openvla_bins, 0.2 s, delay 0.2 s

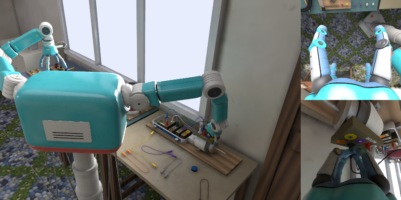R 360 188 1467, 5 33 94, -65 -70 28, 2, tips 0 -2 120, 6 0 123, 0 13 120, -13 0 120. L -567 -199 1464, -1 86 51, 100 4 -4, 126, tips 0 73 123, 73 0 123, 0 -73 123, -73 0 123. Base. Camera 1046, 2 -86 -50

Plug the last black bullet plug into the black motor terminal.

128 132 130 128 128 128 0 128 128 128 128 128 128 128 128 128 128 128 128 128 128 128 128 128 128 255 128 128 128 128 128 128 128 128 128 128 128 128 128 128 128
